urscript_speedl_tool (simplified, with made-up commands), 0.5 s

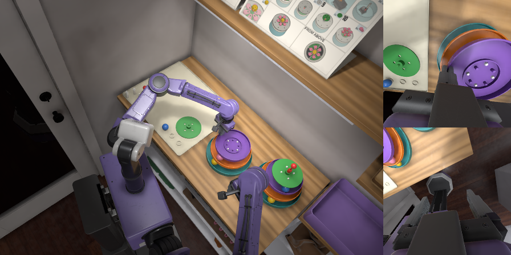R 255 1001 316, 0 100 0, 43 0 -90, 94. L 261 1238 758, 1 100 -1, 63 -2 -78, 3. Base. Camera 1367, 7 84 53, 100 -8 0

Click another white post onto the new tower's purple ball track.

right: speedl(in_tool([0.000, 0.000, 0.000, 0.00, 0.00, 0.00]), a=5)
right: rq_move(0)
left: speedl(in_tool([-0.001, 0.001, -0.009, 0.01, 0.00, 0.00]), a=5)
left: rq_move(213)
set_base([0.000, 0.000, 0.000])
